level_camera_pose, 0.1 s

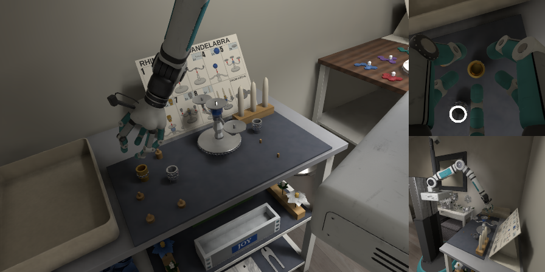R -246 461 610, -54 83 -12, 53 45 72, 49, tips 0 -33 146, 31 -10 147, 19 26 147, -19 26 146, -31 -10 147. Base. Camera 1437, -6 59 81, 99 10 0
R439615403446583488553545572049t500500500i500500500m500500500r500500500l500500500 B500500500

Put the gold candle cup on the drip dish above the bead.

R438618402444582487551546572050m500501500r499501500l499500500
